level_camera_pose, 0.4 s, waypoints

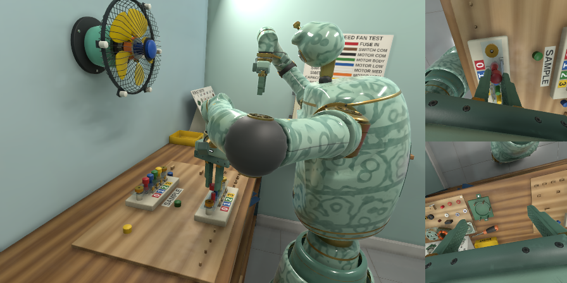R 214 104 1105, 0 100 0, -26 0 -96, 110. L 21 327 650, -1 100 1, -81 -1 59, 20. Base. Camera 426, 2 30 96, 100 -6 0
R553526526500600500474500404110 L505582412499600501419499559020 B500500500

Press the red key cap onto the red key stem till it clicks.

R553526527500600500474500404110 L505583412499600500419499559000
